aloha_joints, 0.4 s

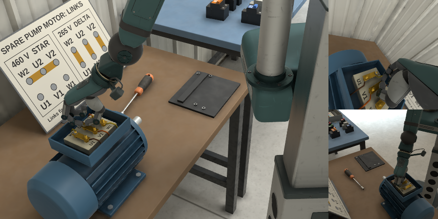R joints -91 46 108 -13 7, 28 585 204, -8 5 -100, 8 100 4, 0, tips 17 36 105, 20 57 108, 6 44 71. Torso joints 774. Base. Camera -720 336 868, 77 5 -64, 1 -100 -6
[-1.592, 0.801, 1.880, -0.232, 0.125, 0.00, 0.017, 0.036, 0.105, 0.020, 0.057, 0.108, 0.006, 0.044, 0.071, 0.774, 0.000, 0.000, 0.000]

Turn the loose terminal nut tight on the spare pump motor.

[-1.592, 0.802, 1.880, -0.233, 0.124, 0.05, 0.018, 0.033, 0.105, 0.020, 0.062, 0.108, 0.006, 0.044, 0.071, 0.774, 0.000, 0.000, 0.000]
